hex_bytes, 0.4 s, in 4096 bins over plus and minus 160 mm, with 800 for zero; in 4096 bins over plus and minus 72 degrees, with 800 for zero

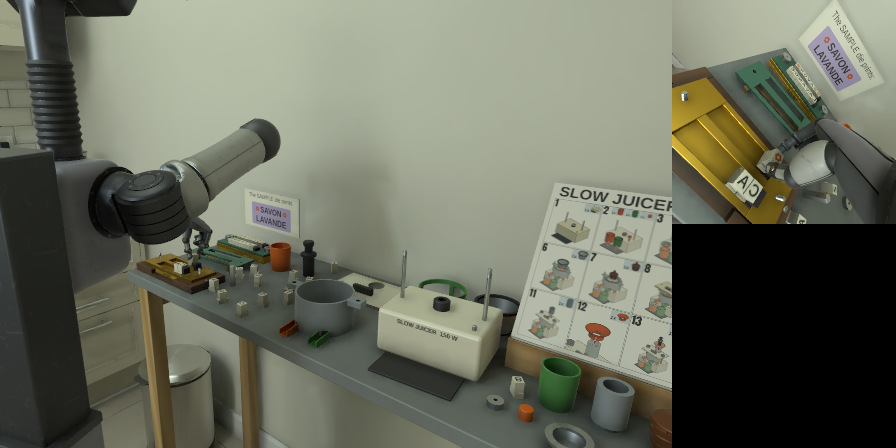R -362 428 1165, -11 98 -14, 60 18 78, 6, tips 13 27 104, 14 52 105, 6 38 52, -9 36 47. Base. Camera 1331, 1 28 96, 100 -2 0

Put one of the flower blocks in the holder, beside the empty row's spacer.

7E18098258027F481EFFF800800800800800800800800800800800800800800800
